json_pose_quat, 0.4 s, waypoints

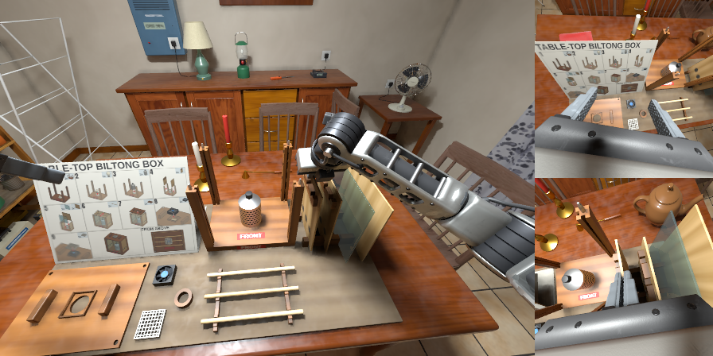R 551 -97 263, 54 4 -84, 13 -99 3, 3. L 361 398 405, 56 -10 -82, -18 -98 0, 90. Base. Camera 125 4 610, 76 4 -65, 5 -100 0
{"right": {"position": [0.551, -0.097, 0.263], "rotation": [0.004, -0.957, -0.067, -0.282], "gripper": 0.003}, "left": {"position": [0.361, 0.398, 0.405], "rotation": [0.026, 0.950, -0.084, 0.298], "gripper": 0.090}, "base": [0.000, 0.000, 0.000]}

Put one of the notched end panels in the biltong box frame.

{"right": {"position": [0.569, -0.095, 0.410], "rotation": [0.003, -0.957, -0.068, -0.282], "gripper": 0.000}, "left": {"position": [0.360, 0.398, 0.405]}}
